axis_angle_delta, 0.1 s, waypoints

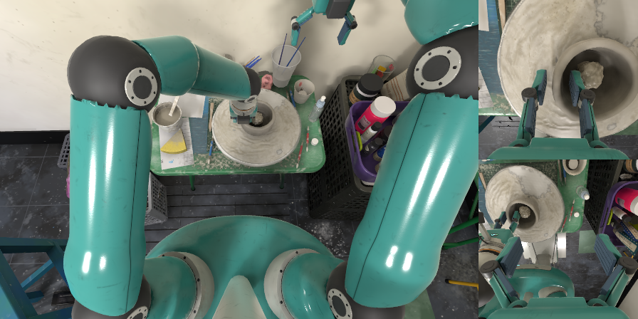R 577 -191 335, 0 0 -100, 0 -100 0, 96. L 525 -21 105, 27 0 -96, 0 -100 0, 33. Camera 119 -1 736, 39 -1 -92, -2 -100 0

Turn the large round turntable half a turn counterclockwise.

right position: 0.0 0.0 0.0
left position: 0.0 0.1 1.7; rotation: -0.65 -0.49 0.59 0.3
